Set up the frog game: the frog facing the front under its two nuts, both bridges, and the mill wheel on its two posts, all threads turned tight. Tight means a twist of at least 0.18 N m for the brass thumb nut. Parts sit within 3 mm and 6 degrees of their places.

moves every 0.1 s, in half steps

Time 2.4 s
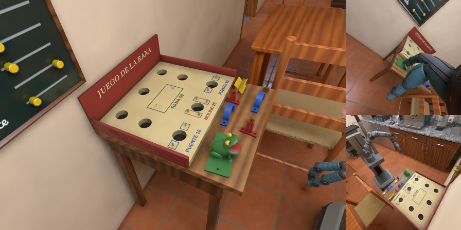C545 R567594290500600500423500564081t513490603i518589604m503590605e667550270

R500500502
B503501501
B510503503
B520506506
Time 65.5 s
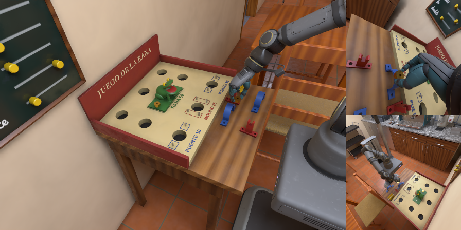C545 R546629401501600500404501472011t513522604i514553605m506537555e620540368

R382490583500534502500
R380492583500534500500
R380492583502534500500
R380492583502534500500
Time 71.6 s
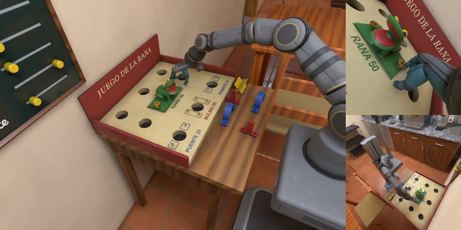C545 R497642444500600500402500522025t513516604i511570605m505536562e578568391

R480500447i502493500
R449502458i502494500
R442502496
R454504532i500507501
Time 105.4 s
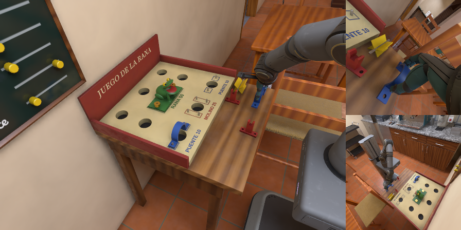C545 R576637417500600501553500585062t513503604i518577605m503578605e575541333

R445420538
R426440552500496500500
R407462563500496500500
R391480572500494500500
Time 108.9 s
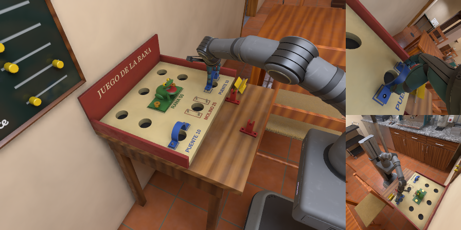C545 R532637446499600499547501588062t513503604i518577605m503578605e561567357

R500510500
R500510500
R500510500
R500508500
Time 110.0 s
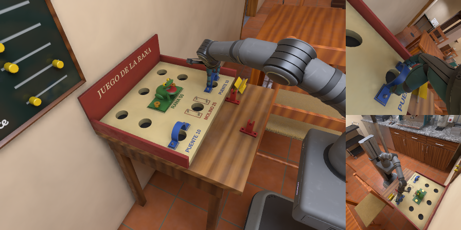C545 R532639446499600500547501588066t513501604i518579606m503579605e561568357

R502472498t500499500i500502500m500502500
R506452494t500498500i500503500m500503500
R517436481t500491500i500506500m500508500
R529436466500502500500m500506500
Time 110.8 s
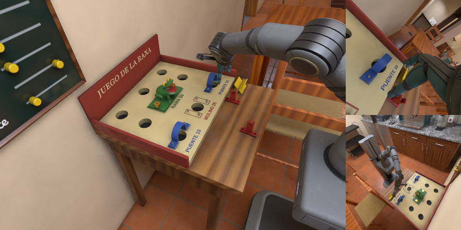C545 R543629433499600500549500587081t512493604i518586605m503586605e565553345

R566526415
R553522434
R533514459
R518508479
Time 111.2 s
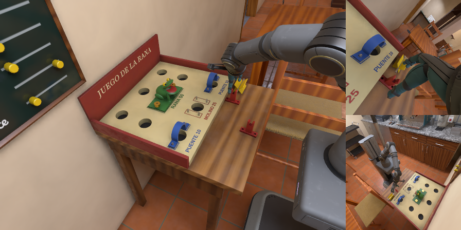C545 R551632422499600500550500586081t512493604i518586605m503586605e568547336

hold
hold
hold
hold
R498520502500502500500t500507500i500495500m500495500
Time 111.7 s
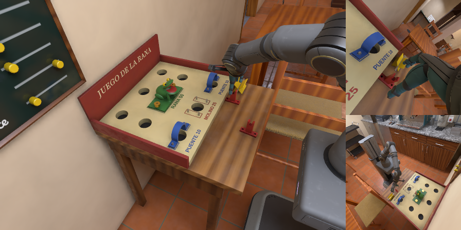C545 R551633422500600500550500586080t512493604i518586605m503585605e569547336

R498538502t500512500i500489500m500489500
R498550502t500512500i500489500m500489500
R498550502t500511500i500489500m500488500
R500544502t500513500i500489500m500488500
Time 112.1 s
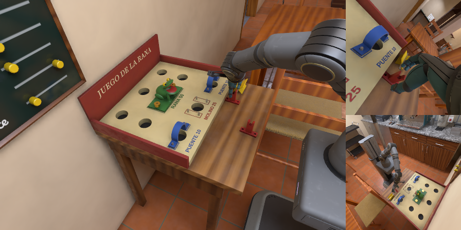C545 R551640422500600500551500586051t513508605i518571606m503571606e566550337

R500536502t500513500i500489500m500488500
R500524500t500511500i500489500m500489500
Rt500502499i500498499m500498499
Rt501509498i500493499m500496499
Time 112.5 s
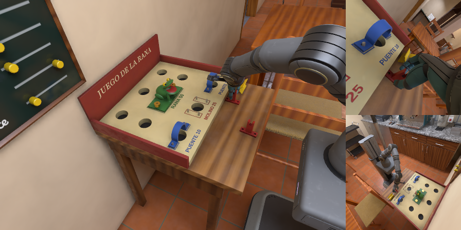C545 R551644422500600500551500586030t513518604i518561605m503561605e564553338

R500502502t500502500i500497500m500497500
Rt500504500i500496500m500498500
Rt500498501i500500501m500499500
Rt500503500i500497500m500498500
Rt500499500i500501500m500499500
Rt500504500i500494500m500495500
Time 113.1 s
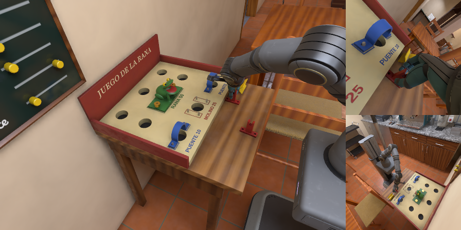C545 R551644422500600500551500586022t513523604i518556605m503557605e564553338

hold
Rt500504500i500494500m500495500
Rt500504500i500493499m500495500
Rt500504500i500494500m500495500
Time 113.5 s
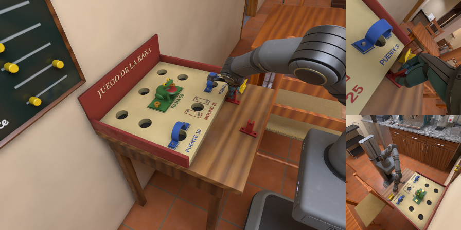C545 R551644422500600500551500586012t513527604i518550606m503552605e564553338

Rt500504500i500499500m500495500
Rt500499500m500495500
Rt500506498i499494498m500499499
Rt501512496i499490497m500498498
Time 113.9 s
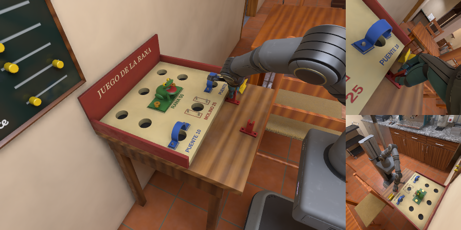C545 R551644422500600500551500586009t513527605i518549606m503548606e564553338

Rt501518493i499488495m500496497
R500486500t502517494
R500460500
R492432501m501495498
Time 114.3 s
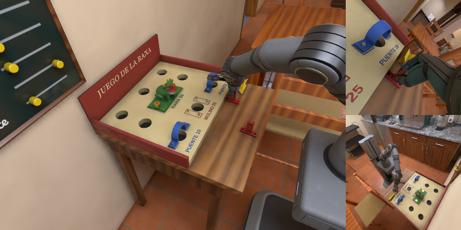C545 R551642422500600500551500586007t513528604i518547605m503549605e564552337

R480414500
R460414497
R440428497500498498500
R415454492500496498500
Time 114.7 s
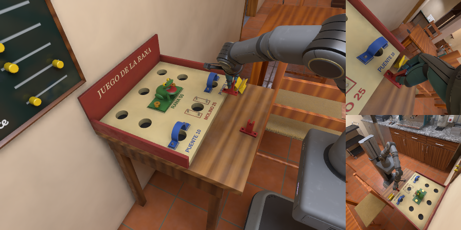C545 R546630422500600500551500586007t513528604i518547605m504548605e568548335

R393480490500494500500
R379500489500494500500
R375514489500494500500
R391522492
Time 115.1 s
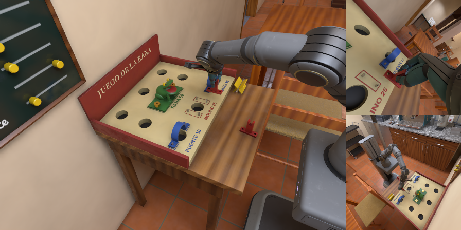C545 R528628420501600500548499587007t513528604i518547605m504548605e562554337

R421528494
R454526496498498502500
R478518498
hold
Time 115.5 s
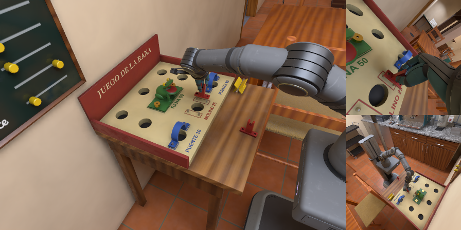C545 R518632420500600500547500588007t513528604i518547605m504548605e558561340

hold
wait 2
R502498502
R502500504502504498500
R502504504
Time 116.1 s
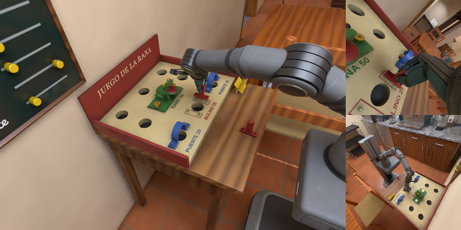C545 R518632420500600500547500588007t513528604i518547605m504548605e558562340

R500508504
R500510502500502498500
R500512502
R502512502
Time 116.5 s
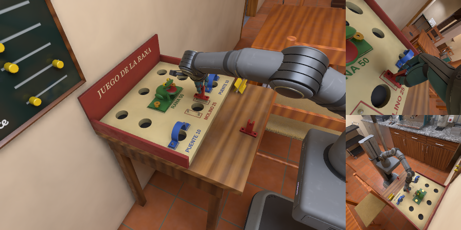C545 R518634420501600500549499587007t513528604i518547605m504548605e557563340

R502512502
R502512500
R500512500
R500512500
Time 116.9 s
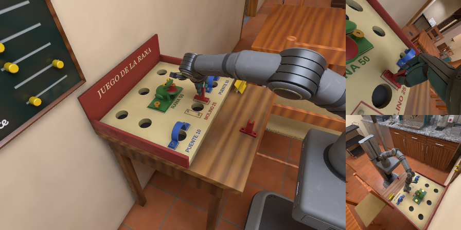C545 R518636420502600500549499587007t513528604i518547605m504548605e557564341

R500512500
R500510502
hold
hold
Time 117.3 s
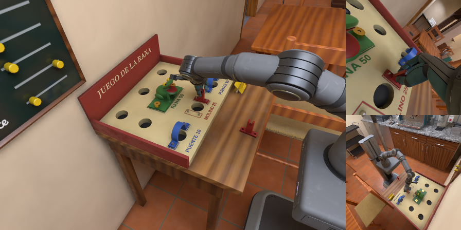C545 R518638420502600500549499587007t513528604i518547605m504548605e556565341

R502500500
hold
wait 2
Rt501508498i500495499m500497499
Rt501500500i500499500m500499500
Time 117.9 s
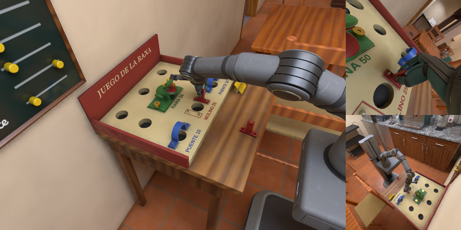C545 R518638420501600500549499587008t513528604i518548606m504549605e556565341

R500498502t500499500i500501500m500501500
R500494502t500499500i500501500m500502500
R500474500t500498500i500502500m500503500
R504450498t500498500i500503500m500503500
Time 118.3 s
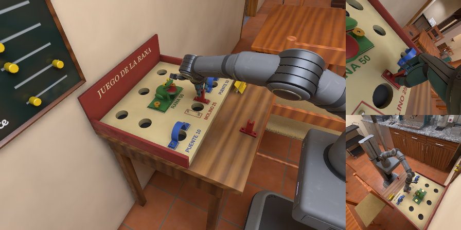C545 R518636420502600500549499587013t513525605i518550606m504551605e556565341

R511428489t500493500i500509500m500508500
R520418478500502502500t500495500
R535428463t500497500
R548446448500504500500
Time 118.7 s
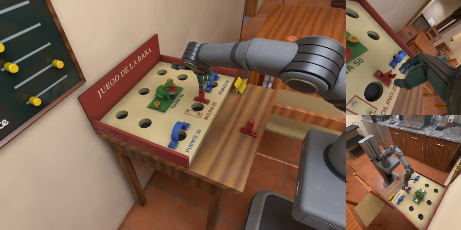C545 R521625416501600501550499587025t513520605i518558606m504558605e560557337

R567474433500504500500
R578498418500506500500
R589518407498506500500
R595528403498506500500
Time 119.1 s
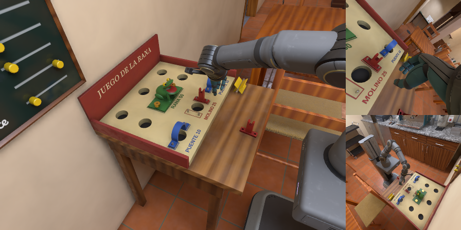C545 R533624403500600501552499585026t513520605i518558606m504558605e568547327

R599534400498506500500
R599536398498506500500
R597536402498508500500
R589534409
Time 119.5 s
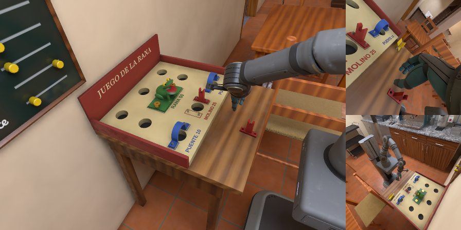C545 R548629387499600500555500584026t513520605i518558606m504558605e580539318

R576528424500506498500
R558522441
R535512463
R519506483
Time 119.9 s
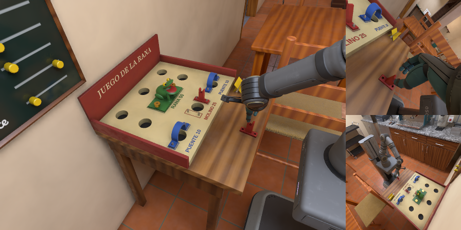C545 R557633378500600500556500583026t513520605i518558606m504558605e589535315

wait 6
R498500502
hold
hold
hold
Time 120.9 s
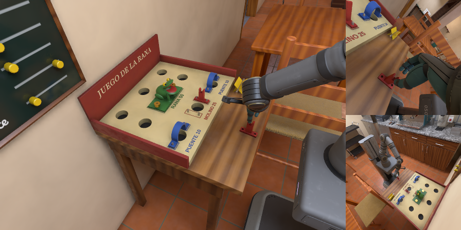C545 R557633378500600500556500583026t513520605i518558606m504558605e589535315

R498518504t500501500i500499500m500499500
R498538504498502500500
R500550504
R500550502
